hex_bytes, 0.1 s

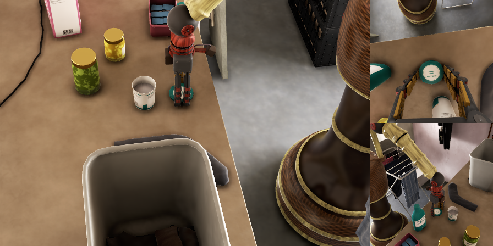R 27 1380 1193, 0 100 0, 8 0 -100, 73. Camera 2343, 2 79 61, 100 -3 0

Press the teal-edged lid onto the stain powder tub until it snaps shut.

8008008008008008007E4
